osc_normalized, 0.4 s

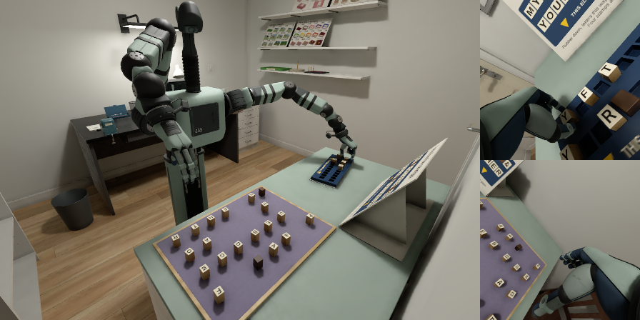R 483 -291 303, 0 0 -100, 100 0 0, 81, tips 13 -10 103, 18 89 104, 3 90 105, -11 90 102. L 504 614 42, 0 0 -100, -98 -19 0, 15, tips 14 -20 104, 13 -57 106, 5 -38 52, -8 -37 47. Base. Camera 924 -499 561, -67 59 -45, 66 75 -1

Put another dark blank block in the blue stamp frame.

[0.000, 0.000, 0.000, 0.000, 0.000, 0.000, -1.00, 0.000, 0.000, 0.000, 0.000, 0.000, 0.000, 0.000, 0.000, 0.000, 0.000, 0.000, 0.000, -0.050, -0.266, 0.226, -0.001, 0.000, -0.027, 0.51, -0.008, 0.015, 0.000, -0.006, -0.018, 0.000, 0.000, 0.009, 0.048, 0.000, 0.011, 0.043, 0.000, 0.000, 0.000]
